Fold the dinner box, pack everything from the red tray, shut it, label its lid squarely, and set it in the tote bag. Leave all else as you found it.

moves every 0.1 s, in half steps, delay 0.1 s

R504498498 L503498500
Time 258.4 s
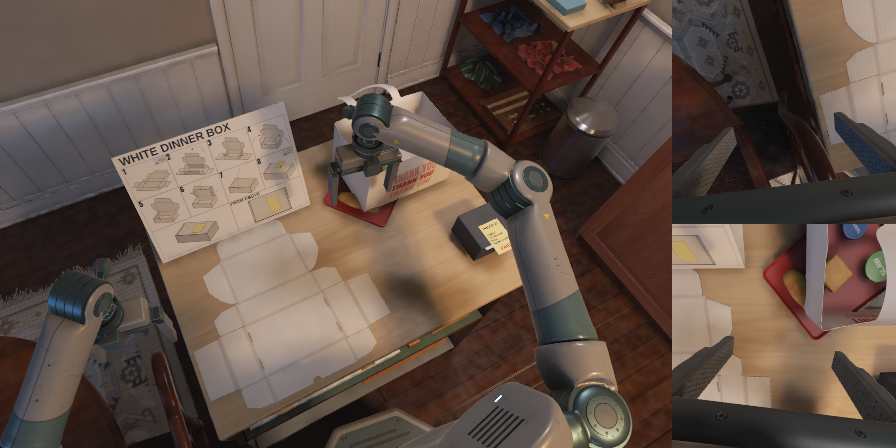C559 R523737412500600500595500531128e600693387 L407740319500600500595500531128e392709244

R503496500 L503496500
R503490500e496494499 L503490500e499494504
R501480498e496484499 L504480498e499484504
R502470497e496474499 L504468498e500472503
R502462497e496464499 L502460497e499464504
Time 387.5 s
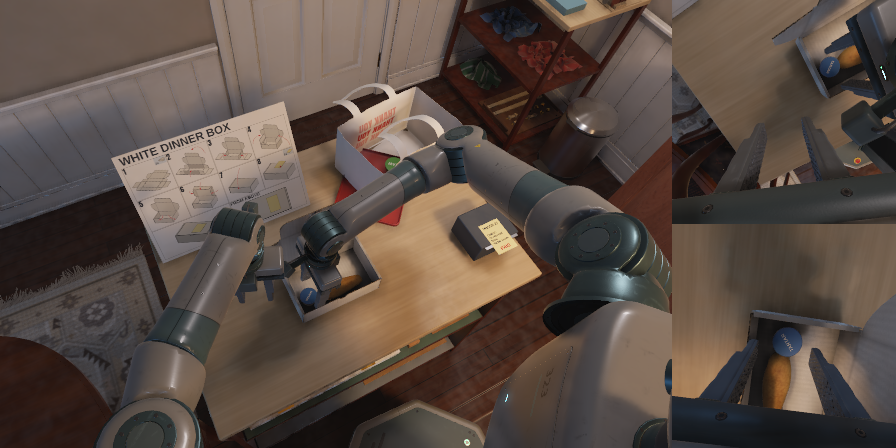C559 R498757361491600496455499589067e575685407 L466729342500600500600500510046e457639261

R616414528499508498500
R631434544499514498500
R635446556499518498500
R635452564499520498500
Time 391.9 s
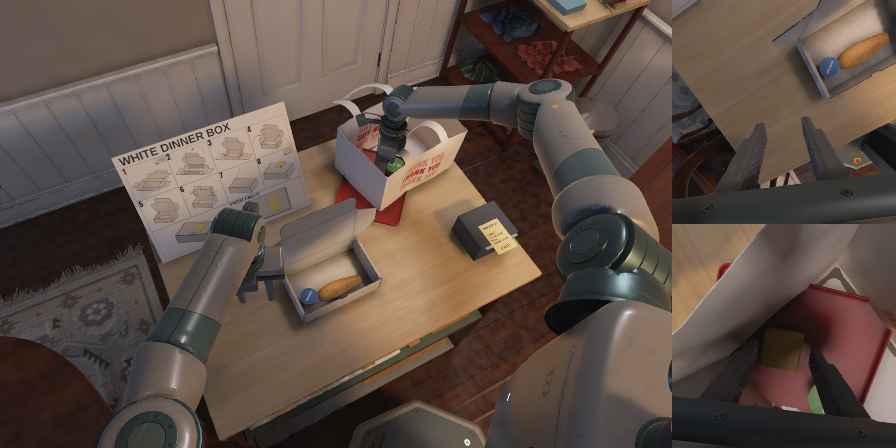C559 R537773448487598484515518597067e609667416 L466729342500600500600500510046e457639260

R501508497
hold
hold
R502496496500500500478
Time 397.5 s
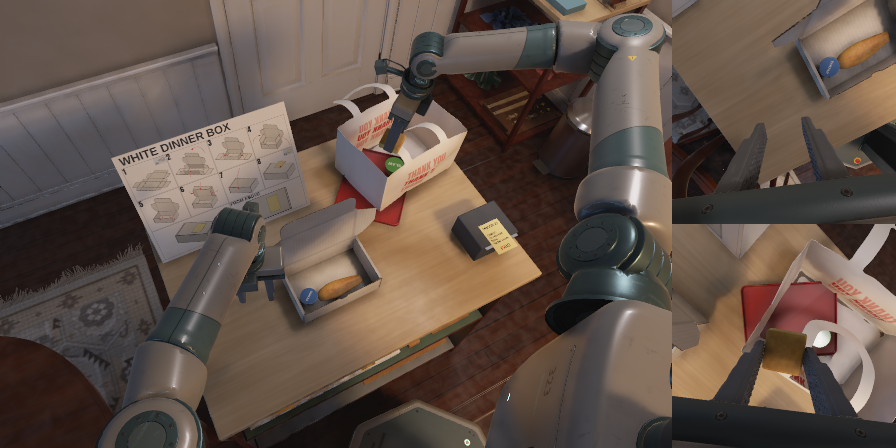C559 R545723437489599504549502587051e632626415 L466729342500600500600500510046e457639260

R539528343497526499500e518478490
R523538345497526499500e498510501
R507548349500528500500e482546512
R488560354500528500500
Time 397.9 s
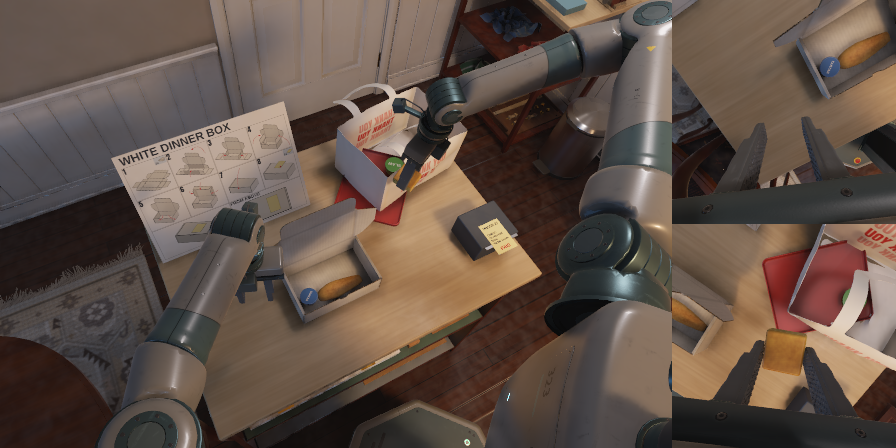C559 R551730409490599506564502577051e633625415 L466729342500600500600500510046e457639261

R471568360501528502500
R451574374500528500500
R432576389502528499500
R409578419502528499500
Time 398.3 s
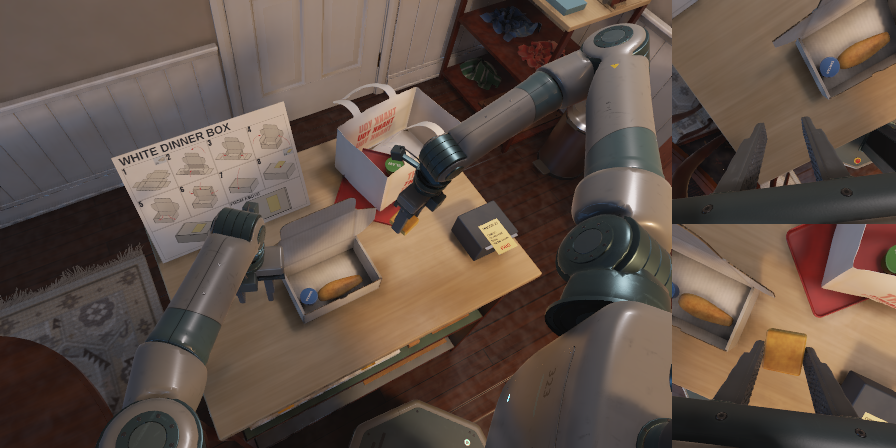C559 R546741389491599508574502567051e621646418 L466729343500600500600500510046e457639261

R388576448503528501500
R369564477503528501500e373634480
R361550495504528502500e372608475
R378532505504522502500
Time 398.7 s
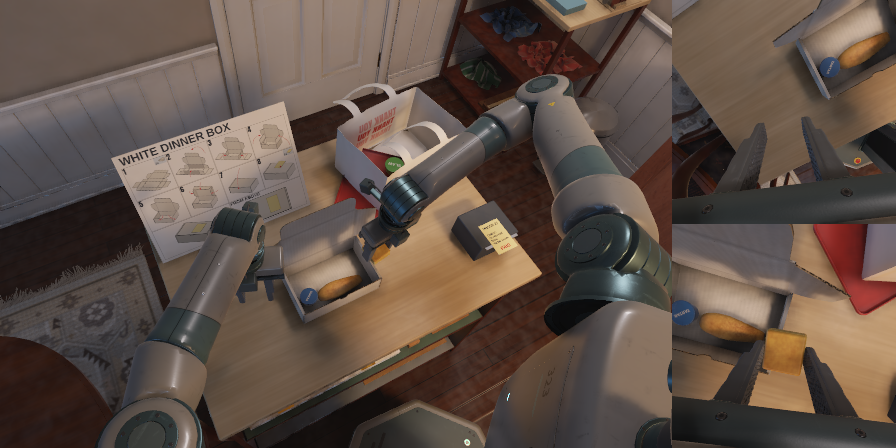C559 R524754381493599510585500552051e600671415 L466729343500600500600500510046e457639261

R407518509503516501500
R447506507
R478500503501504502500
hold
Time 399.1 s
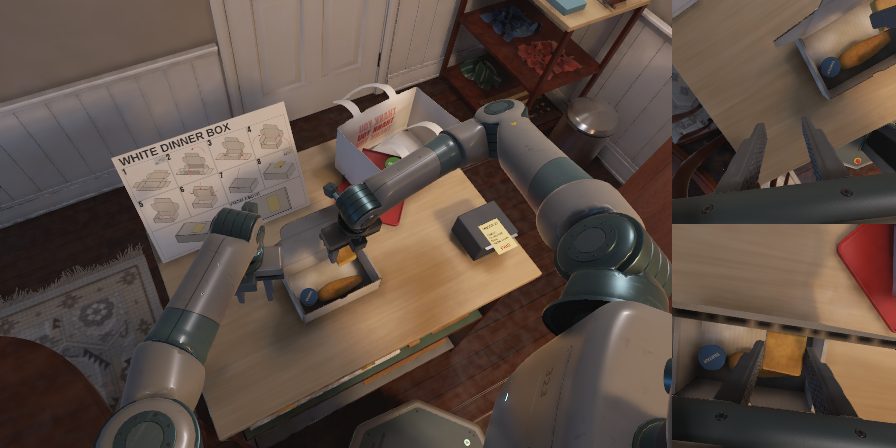C559 R511757382494599512589500546051e590677413 L466729342500600500600500510046e457639261

hold
hold
hold
R499528498
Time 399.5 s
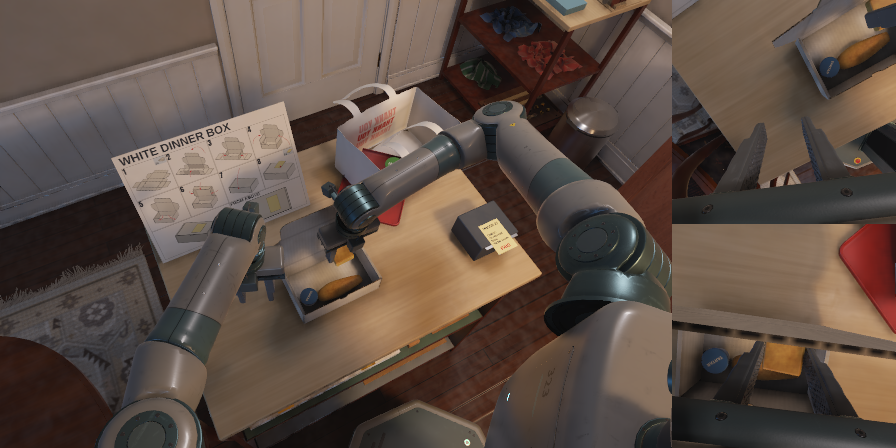C559 R511757382494599512589500546051e590677413 L466729342500600500600500510046e457639261

R500558500
R500582500
R499584503
R499570503
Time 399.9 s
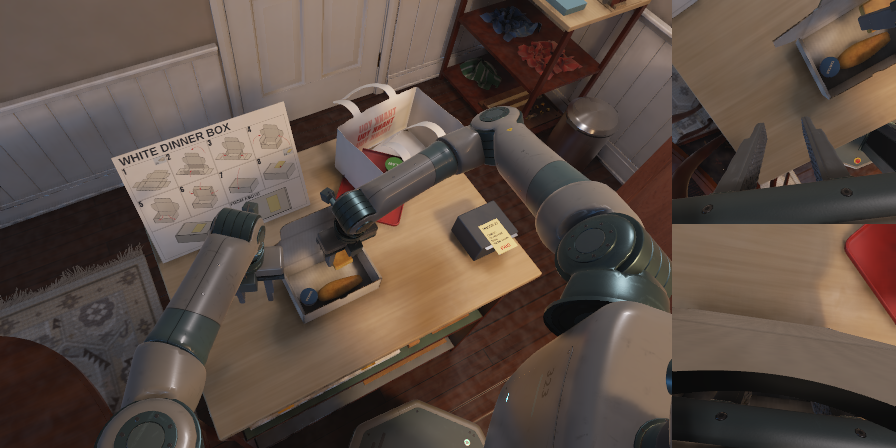C559 R511767383494599512589500546051e590682410 L466729342500600500600500510046e457639261

R499552503
R500528500
hold
hold
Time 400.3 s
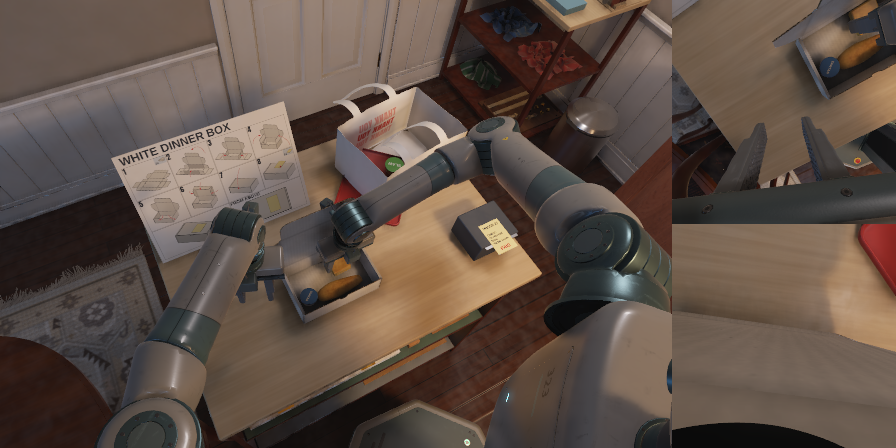C559 R511775383493599512589501546051e590685409 L466729342500600500600500510046e457639261

hold
hold
hold
R501504497502500499514
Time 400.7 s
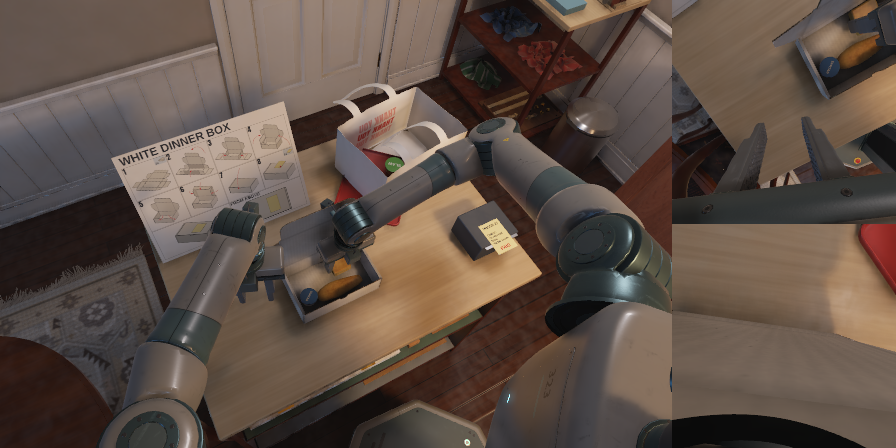C559 R511775384493599512589500546050e590685409 L466729342500600500600500510046e457639261

R501502497502500499513
hold
hold
R504480495
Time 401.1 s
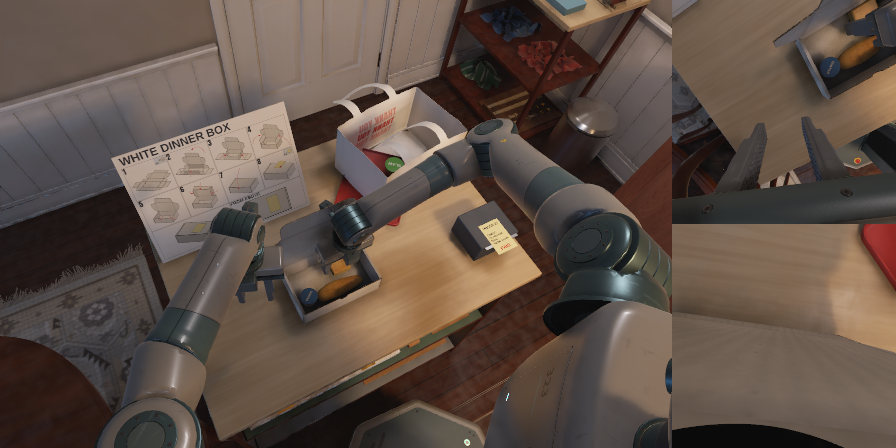C559 R510776384494599513589500546063e589686408 L466729343500600500600500510046e457639261

R504450492
R514412488500500500509
R529380483e517442529
R555370482498498501500
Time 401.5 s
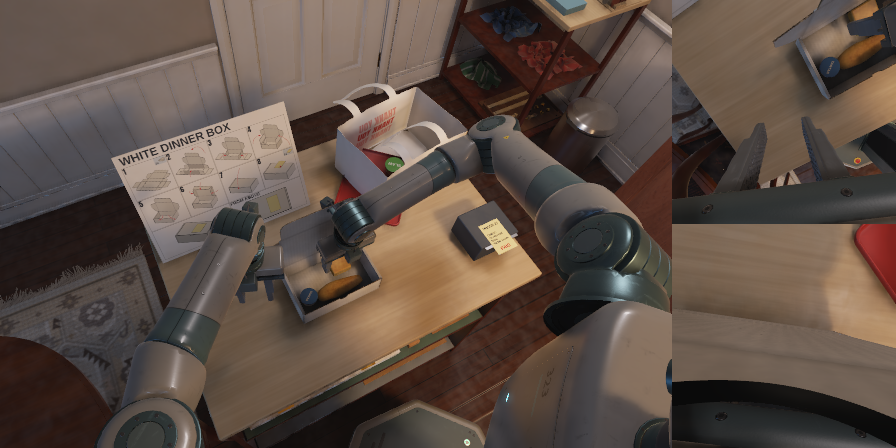C559 R512767383494599513589500546072e591681411 L466729343500600500600500510046e457639261

R589378486497496499500
R614396505496494501500
R629412527496494501500
R630424553496494501500
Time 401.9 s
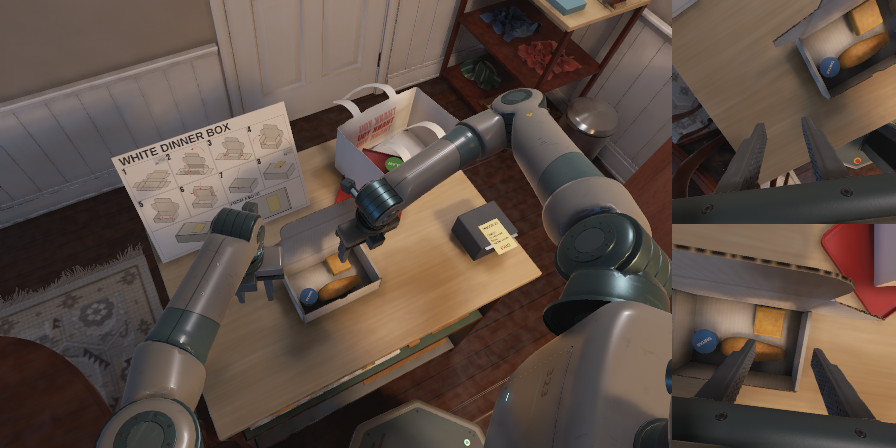C559 R529746383492599511588502548072e606663417 L466729342500600500600500510046e457639261

R625428568494494499500
R611430587494492499500
R592432604496492501500
R573434622496494501500
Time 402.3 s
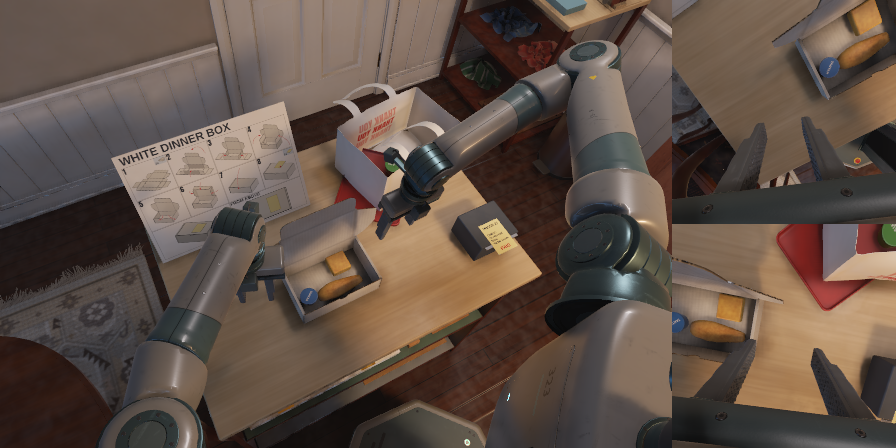C559 R548734397492599508585503552072e628634417 L466729343500600500600500510046e457639261

R556438633496494501500
R543448642496494501500e545424474
R530462649497494502500e529462483
R520474655497494502500
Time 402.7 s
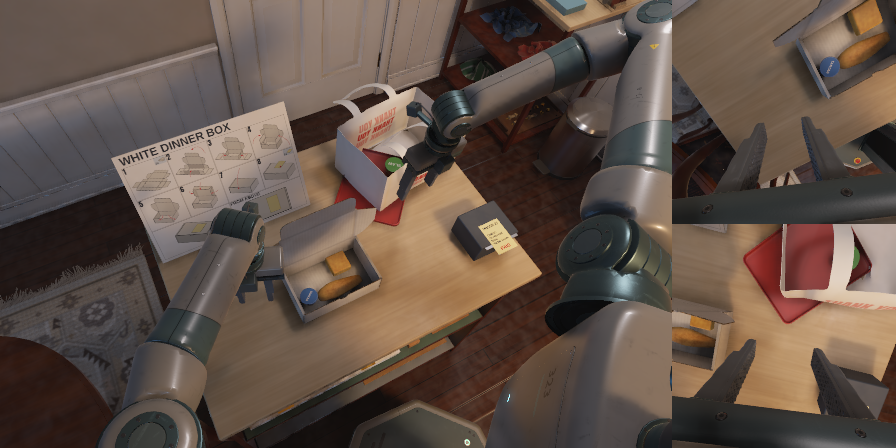C559 R555726417491599505584505554072e637617412 L466729342500600500600500510046e457639261

R514484657497492502500
R508488659498492501500
R506490655498492501500
R505492639498494501500
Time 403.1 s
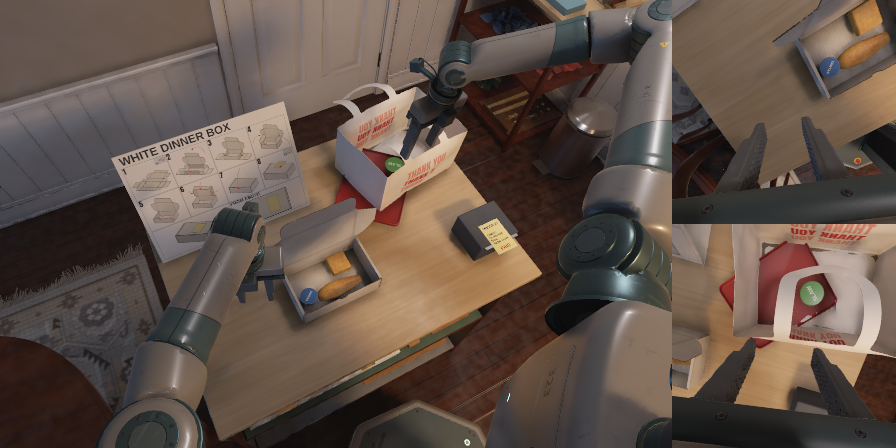C559 R557723445489599502581508558072e635621413 L466729343500600500600500510046e457639260

R503494611
R503496573500498500500
R502496535502498499500
hold
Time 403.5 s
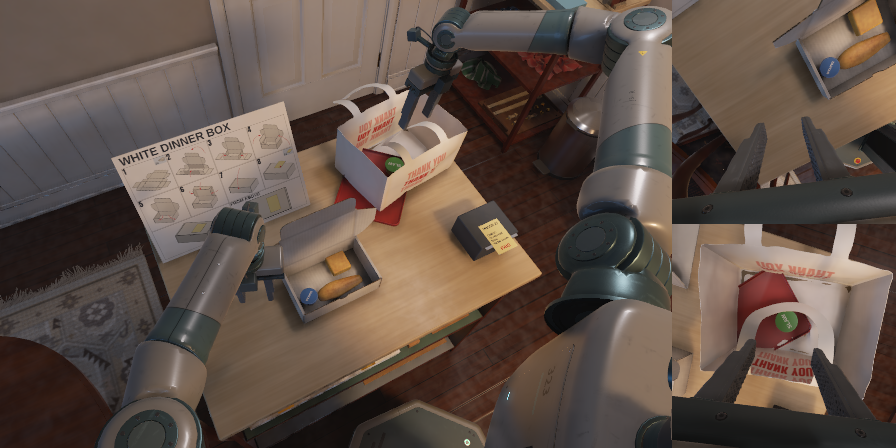C559 R558723463489599499580509559072e631628416 L466729343500600500600500510046e457639260

R502498499
hold
hold
hold
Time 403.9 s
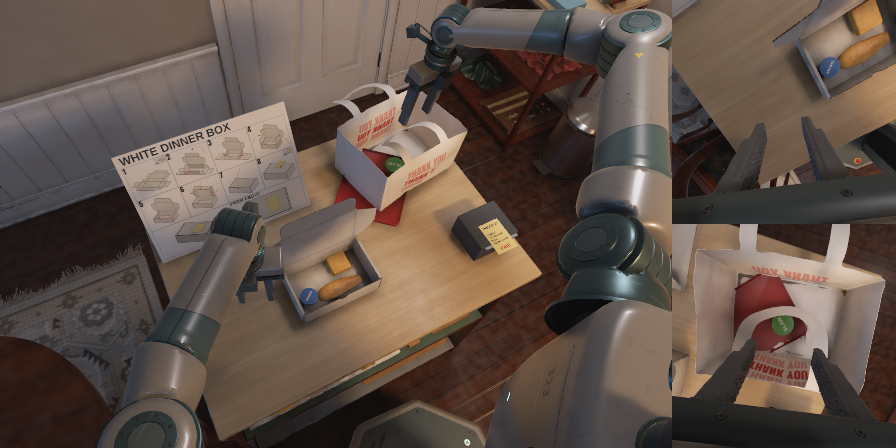C559 R558723464489599500580509560072e631628416 L466729342500600500600500510046e457639260

hold
R505530482503500505497
R508564468507500510500
R508596468507500510500
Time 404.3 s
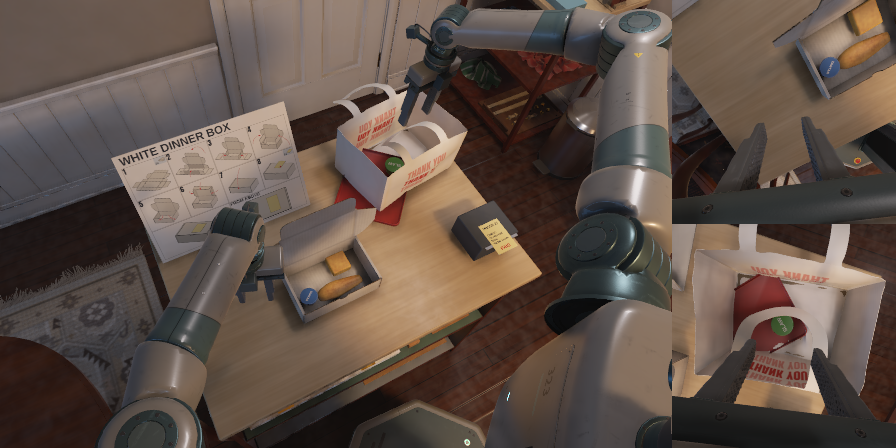C559 R558727462487599502579509560069e632627415 L466729343500600500600500510046e457639260

R503606479
R496612493
R491612501
R486612505
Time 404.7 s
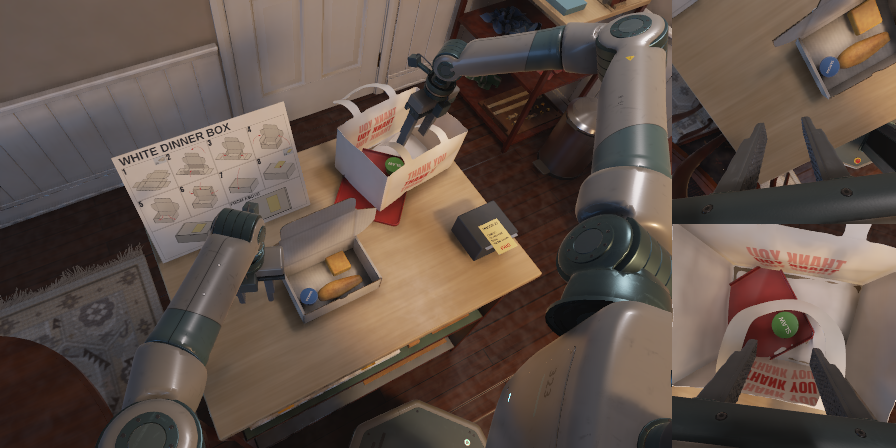C559 R558746461484599503579511560069e628634417 L466729342500600500600500510046e457639260

R483610507
R480610506
R480606506
R485588503
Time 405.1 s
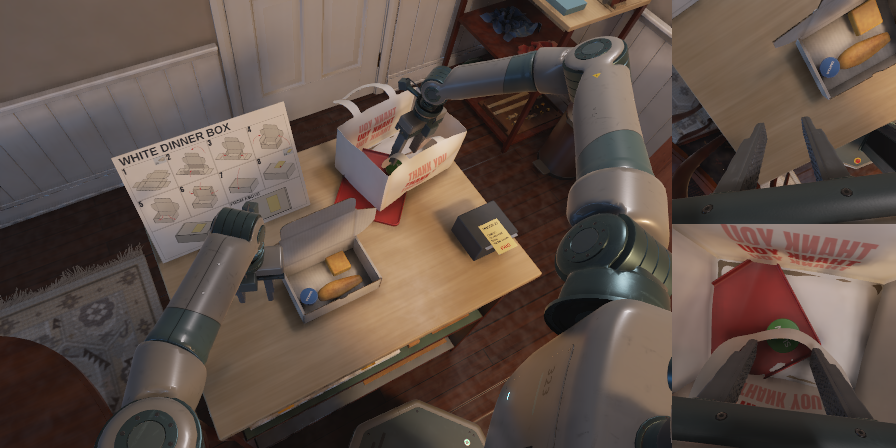C559 R554765462484599503579511560069e620649418 L466729342500600500600500510046e457639260

R491566501
R497538499
hold
hold
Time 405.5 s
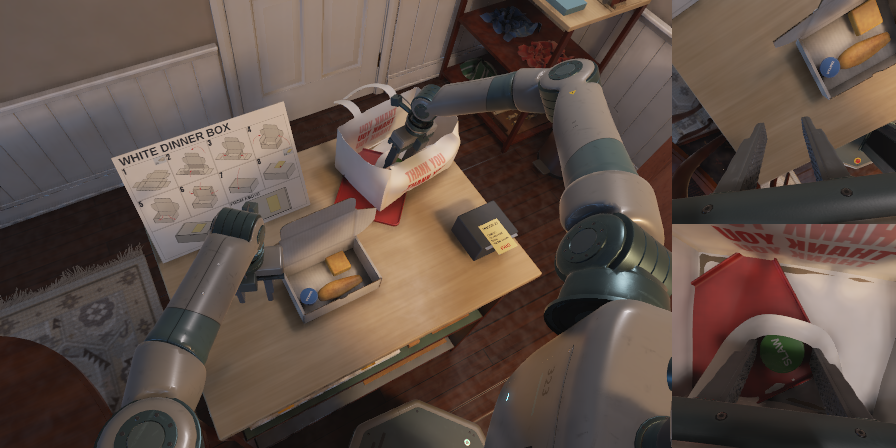C559 R553774463484599503579511560069e617656417 L466729343500600500600500510046e457639260

R502498499
hold
R502496499502500499490
R501496497502500499490
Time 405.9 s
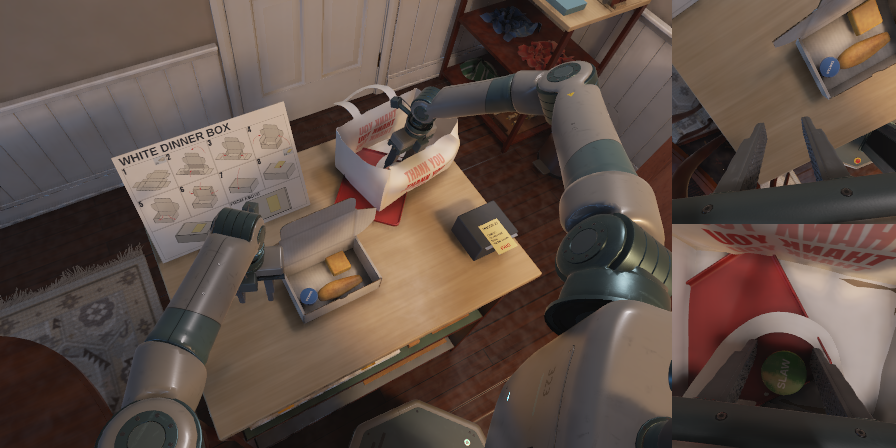C559 R553775463484599503579511560069e617656417 L466729343500600500600500510046e457639260

R501496497500500500490
hold
R501496497501500502497
hold
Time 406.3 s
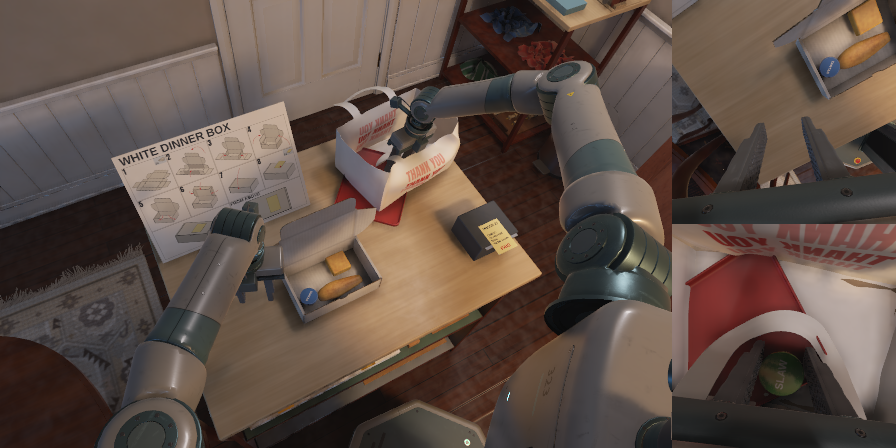C559 R553775463484599503579510560051e617656417 L466729342500600500600500510046e457639260

hold
hold
hold
hold
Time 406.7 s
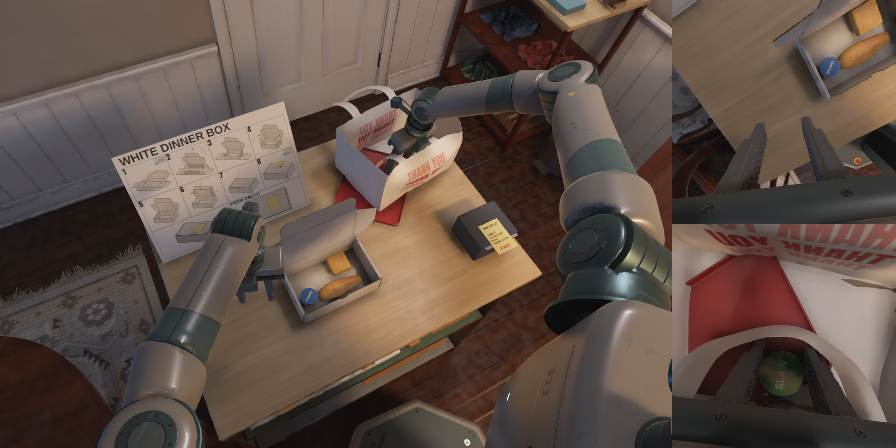C559 R553775463484599504579510560051e617656417 L466729342500600500600500510046e457639260

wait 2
R507462493
R515428490
R524398489
R528394484
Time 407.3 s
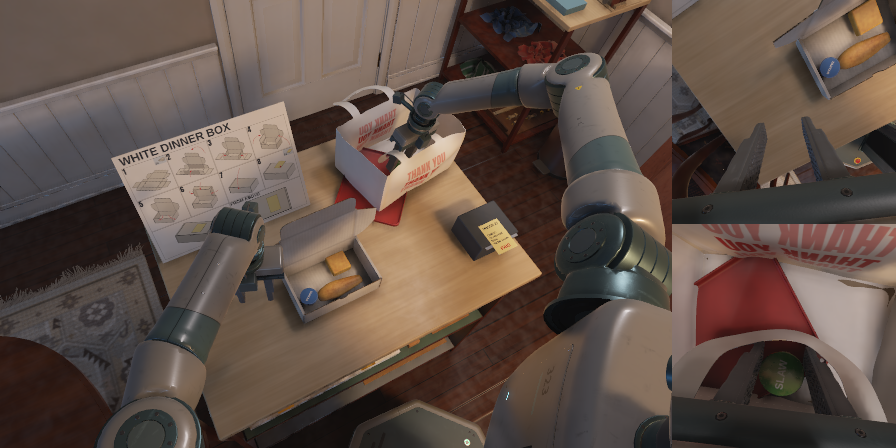C559 R555764462484599504579510560051e621648418 L466729343500600500600500510046e457639260

R526392485
R518392488
R512390492
R506388494
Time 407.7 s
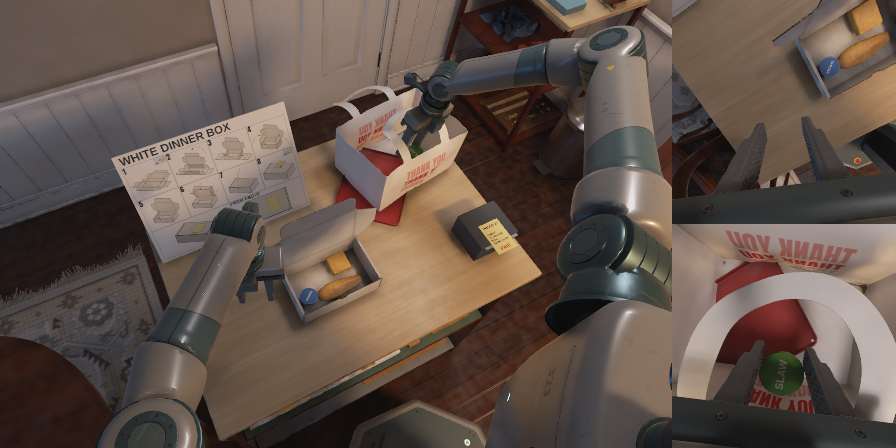C559 R558746460484599504579510560051e628634417 L466729342500600500600500510046e457639260

R504388495
R501388487
R497396456499502498500e530454484
R490408417501504497500
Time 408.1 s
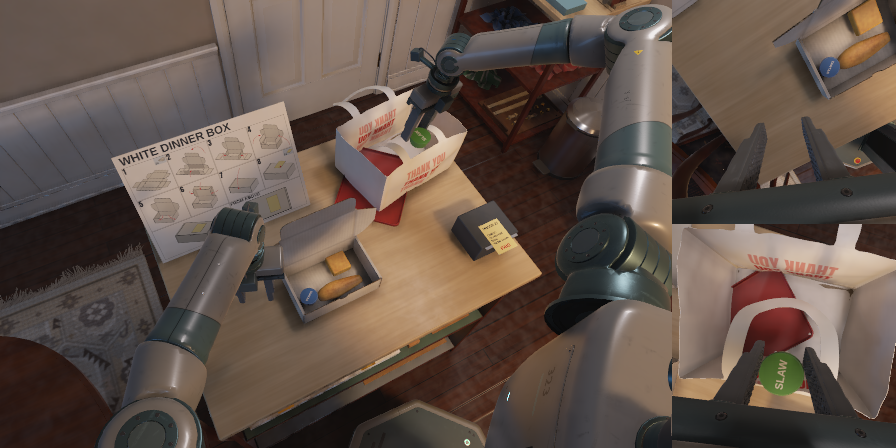C559 R558729458484599504579510560051e633623414 L466729343500600500600500510046e457639260

R486446379501506497500
R485482356501506497500
R484512344501506497500
R483522343501506497500
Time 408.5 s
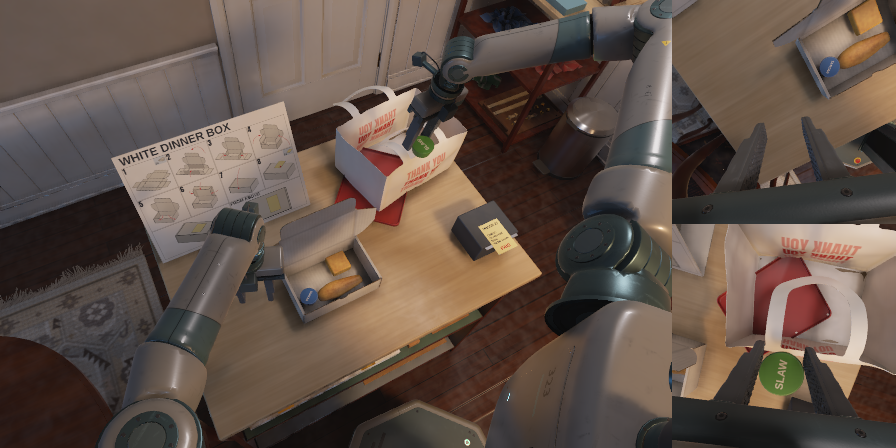C559 R556724433487599507582507557051e638616412 L466729342500600500600500510046e457639260

R482526341
R480530342502504499500
R477542347502506499500
R470554351502506499500
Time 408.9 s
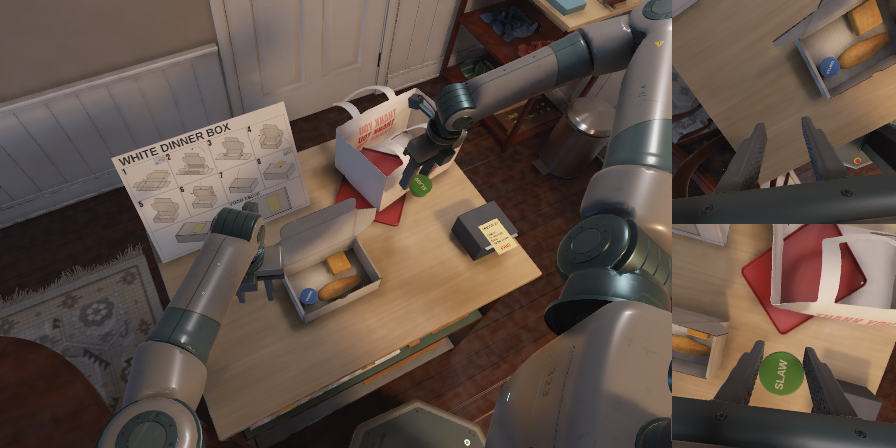C559 R552730408488599509584505554051e635621414 L466729342500600500600500510046e457639261

R464564358501506497500
R457570365501506497500
R434566381501506497500
R410560399501506497500e387674504
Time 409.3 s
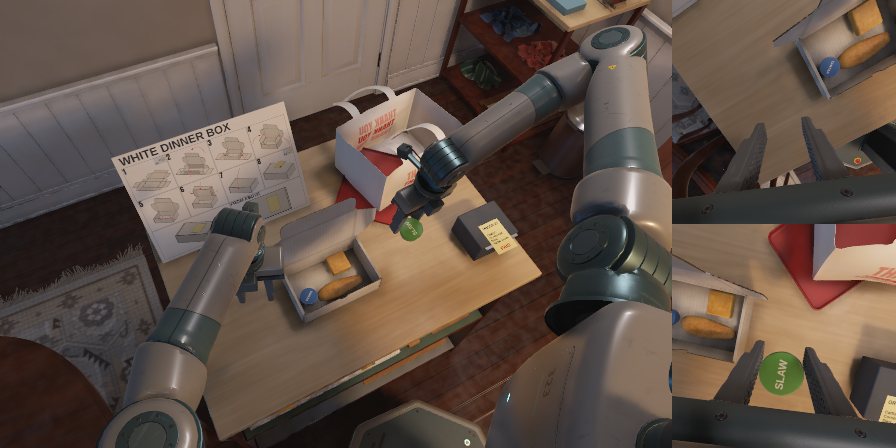C559 R544742386490599509586504551051e623644418 L466729343500600500600500510046e457639261

R383552420e366666491
R367546435502504499500
R357542445503506498500
R355540453503506498500
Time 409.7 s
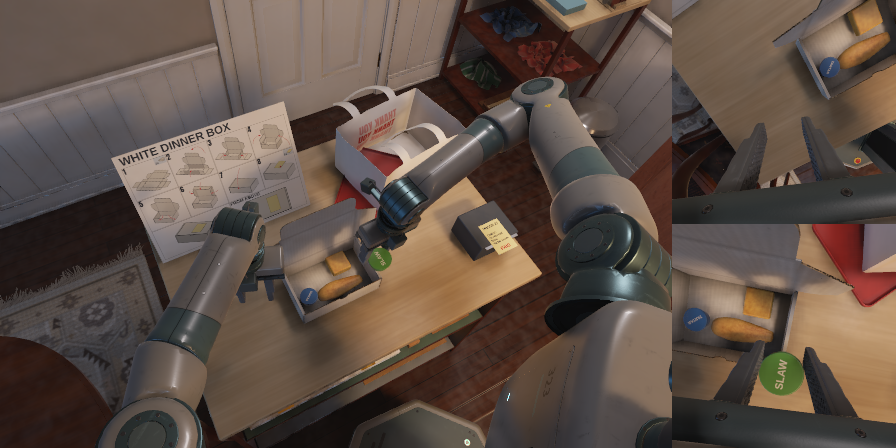C559 R524750376492599510587502549051e600671415 L466729343500600500600500510046e457639261

R352536467503506498500
R355530485
R378522498502504499500
R407514505503504501500e417522474
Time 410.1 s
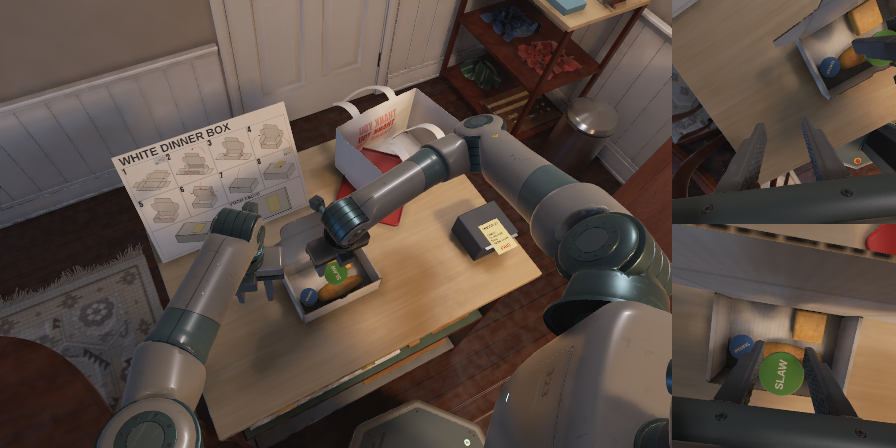C559 R498756372494599512589500546051e577685407 L466729342500600500600500510046e457638261

R447508504
R475502502
hold
hold
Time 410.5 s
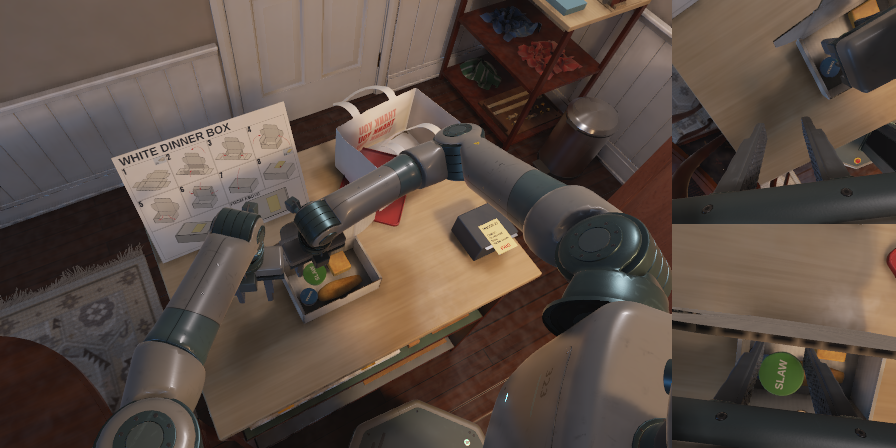C559 R493757373494599512589500545051e571686406 L466729343500600500600500510046e457639261

hold
hold
R498512511507500503500
R493528522512502507500
R492542527513502505500
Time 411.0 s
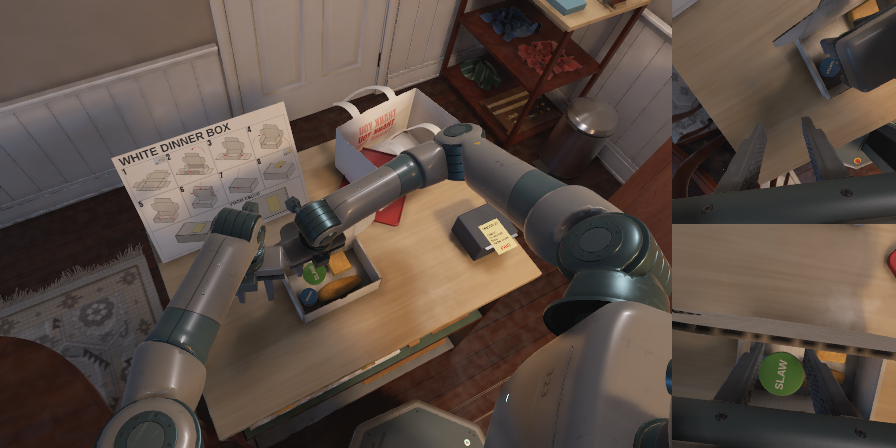C559 R492758374493599514589500545051e571687405 L466729342500600500600500510046e457639261

R493548522511502505500
R496552515507500503500
R497552509
R498544504
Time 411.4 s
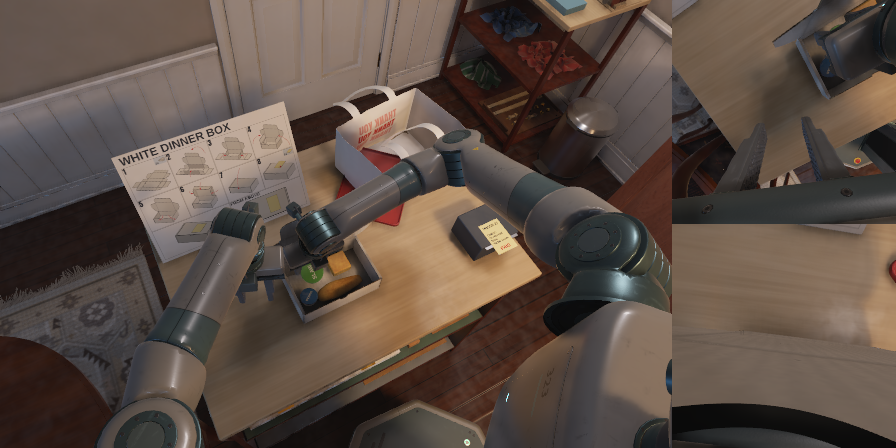C559 R491768378491598520589499545051e572690403 L466729342500600500600500510046e457639261

R500532500501500502500
R501518497
hold
hold
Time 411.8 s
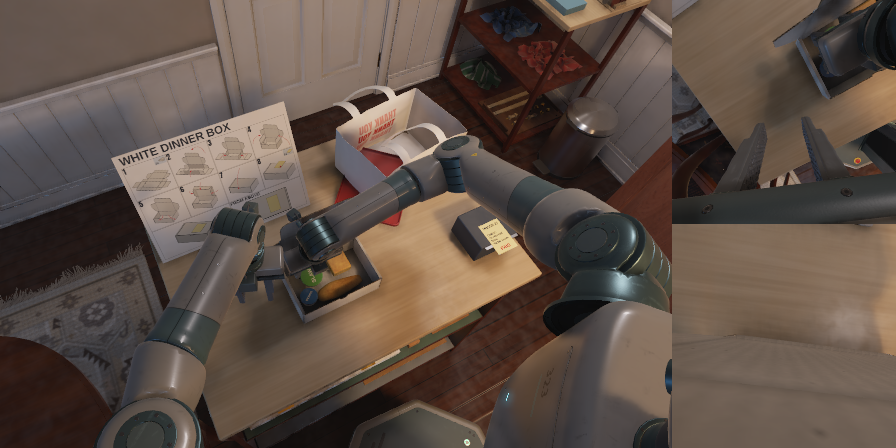C559 R491773378490597520589500545051e572692402 L466729343500600500600500510046e457639261

hold
R501498497500500500513
hold
hold
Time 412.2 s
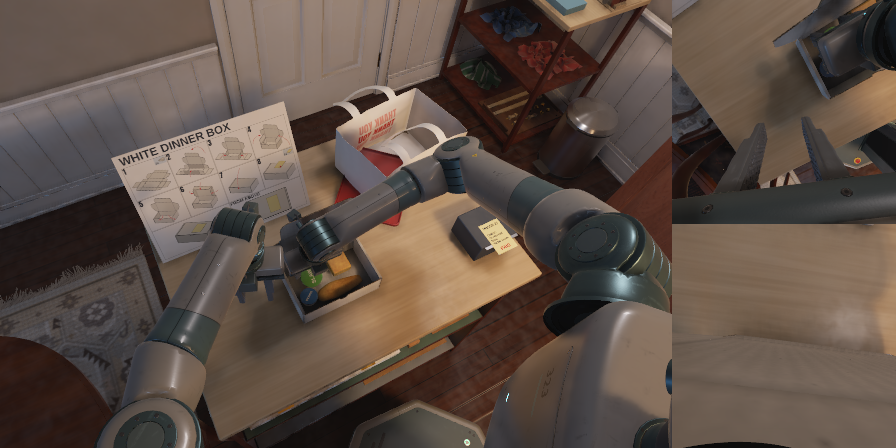C559 R491773378490597520589500545064e572692402 L466729342500600500600500510046e457639261

hold
R502494496
R503478493
R506460491
R508440487
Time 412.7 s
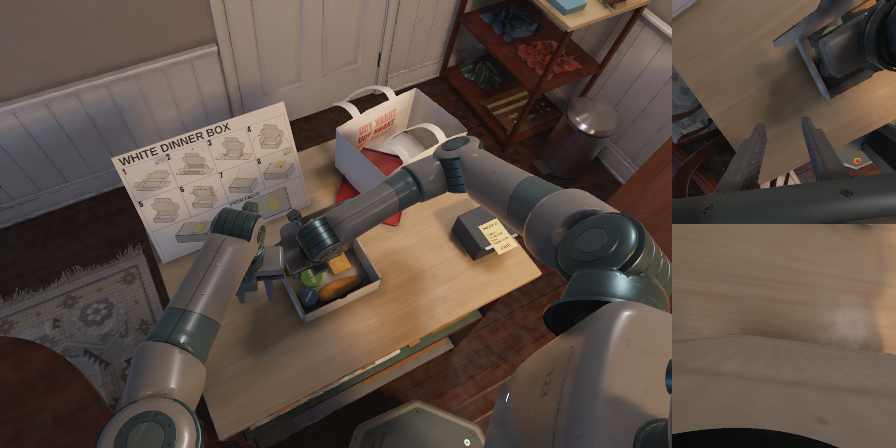C559 R491771378490597520589500545064e572692402 L466729343500600500600500510046e457639261

R514426481e497472517
R529408475496506498500
R550394471492512496482
R573392472487516495500
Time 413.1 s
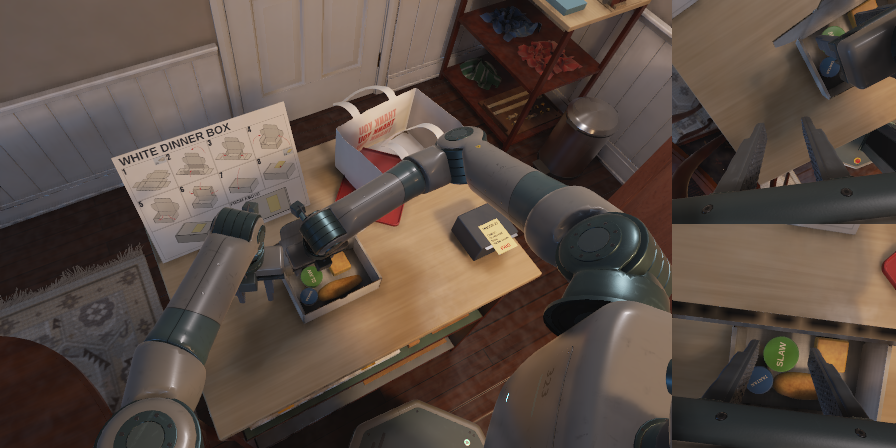C559 R496754374491598518591500541046e574686406 L466729342500600500600500510046e457638261

R590394476486516493500
R603402481486516493500
R606408482486516493500
R591424485488514493500
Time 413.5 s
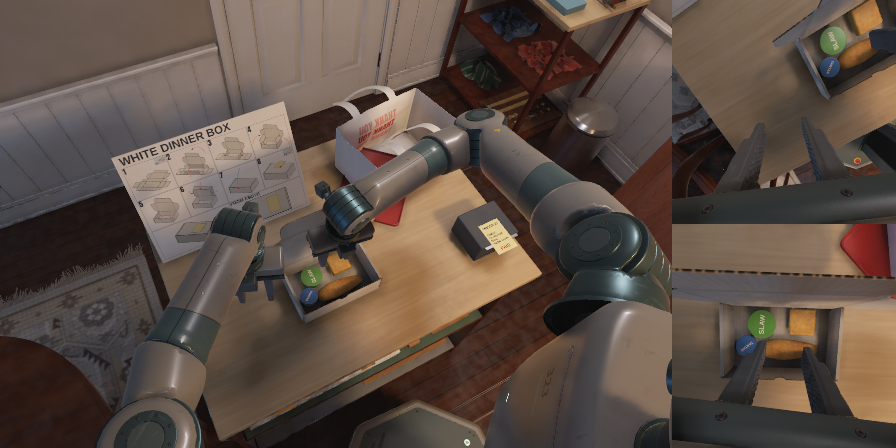C559 R511739372495599511594501533046e584678412 L466729343500600500600500510046e457639261

R570442486489512495500
R542466491
hold
R507494496
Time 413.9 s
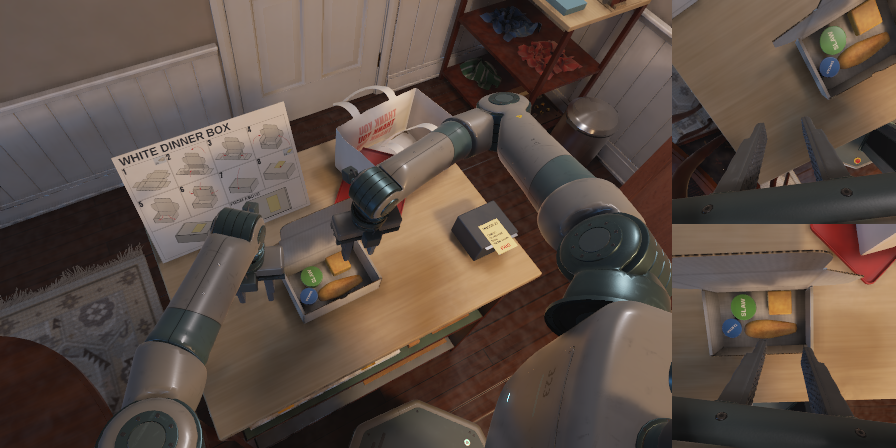C559 R520732370497600507596501529046e590673415 L466729342500600500600500510046e457639261

Re494494502
hold
hold
hold
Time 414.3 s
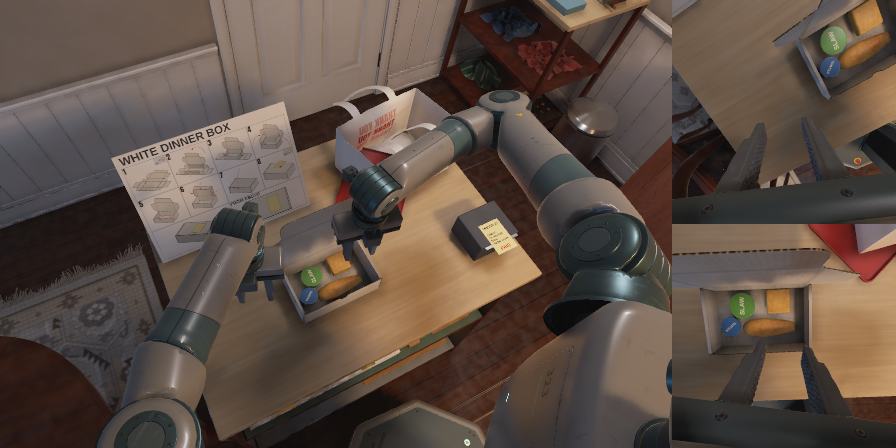C559 R520732370498600507596500528046e589672415 L466729342500600500600500510046e457639261

hold
R501498497
R498498497 L499498496 B500500499
R495498496500498500500 L497498492 B500500497
R492498496 L496498491500498500500 B499501496
R491498494 L492498488 B499501495
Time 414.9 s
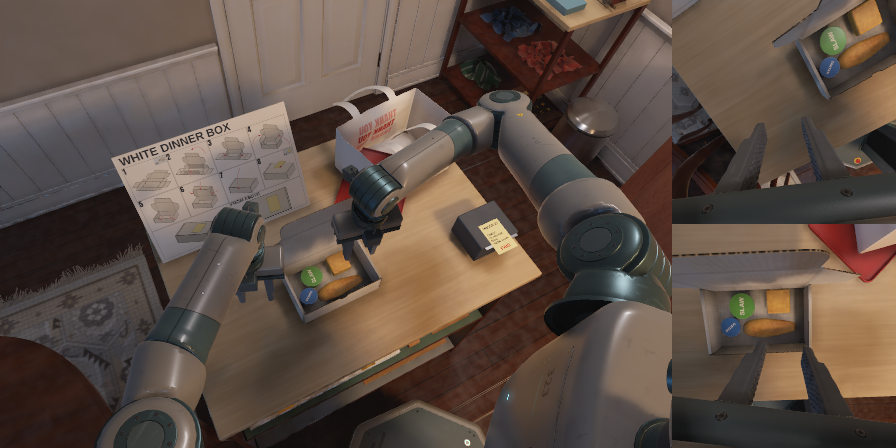C559 R520732370498600507596500528046e590672415 L466729343500600500600500510046e456639261

R489498491500498500500 L491496487500496500500 B499501493
R486496490500496500500 L489496484500496500500 B499501492
R483498493500494500500 L486498483500494500500 B499502491
R480498492 L483498480 B499502490
